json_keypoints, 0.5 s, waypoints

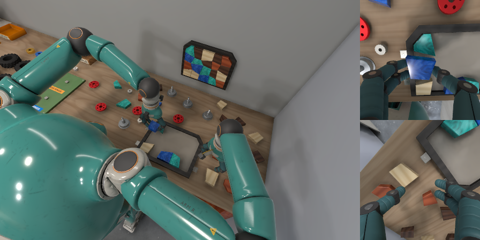R 280 -438 962, 1 1 -100, 61 79 1, 55, tips 0 -37 145, 12 36 146, -12 36 146. L 328 -144 955, 1 -1 -100, -8 -100 1, 41, tips 0 30 145, 12 -30 146, -12 -25 146. Base. Camera -35 -387 1610, 55 18 -81, 41 -91 7
{"right": {"points": [278.7, -438.3, 1082.1, 256.5, -467.4, 961.7, 302.5, -407.8, 962.4], "thumb": [0.0, -36.7, 145.1], "index": [11.5, 35.8, 146.3], "middle": [-11.5, 35.7, 146.4]}, "left": {"points": [326.7, -143.0, 1074.6, 325.5, -174.1, 954.8, 330.2, -113.7, 954.5], "thumb": [0.0, 30.0, 145.2], "index": [11.5, -29.9, 146.5], "middle": [-11.5, -25.4, 146.3]}, "base": [0.0, 0.0, 0.000]}

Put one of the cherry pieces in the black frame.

{"right": {"points": [247.0, -535.1, 1077.4, 211.3, -542.9, 957.0, 285.4, -528.0, 957.9], "thumb": [0.0, -37.0, 145.1], "index": [11.5, 36.3, 146.4], "middle": [-11.5, 35.5, 146.4]}, "left": {"points": [322.3, -146.2, 1055.5, 318.0, -170.2, 935.8, 326.9, -125.1, 935.2], "thumb": [0.0, 19.2, 142.6], "index": [11.5, -20.9, 144.9], "middle": [-11.5, -17.8, 144.5]}}
